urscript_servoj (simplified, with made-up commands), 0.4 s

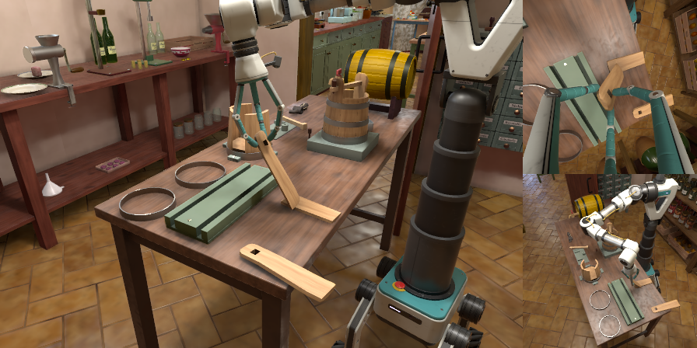R joints 54 70 -56 115 91 -89 -5, 473 -333 184, -7 22 -97, 69 71 11, 36, tips 0 -29 199, 10 6 195, -27 17 199. Torso joints 454. Base. Camera 1121 230 517, -67 -59 -45, -66 75 0
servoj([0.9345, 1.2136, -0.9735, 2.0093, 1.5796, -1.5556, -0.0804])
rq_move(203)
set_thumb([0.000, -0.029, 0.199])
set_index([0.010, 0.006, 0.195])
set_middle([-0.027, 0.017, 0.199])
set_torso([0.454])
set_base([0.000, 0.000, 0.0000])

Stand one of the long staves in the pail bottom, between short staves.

servoj([0.9956, 1.1011, -1.0380, 2.2341, 1.3843, -1.7264, 0.2411])
rq_move(225)
set_thumb([0.000, -0.017, 0.197])
set_middle([-0.014, 0.001, 0.195])
set_base([0.000, 0.000, 0.0001])
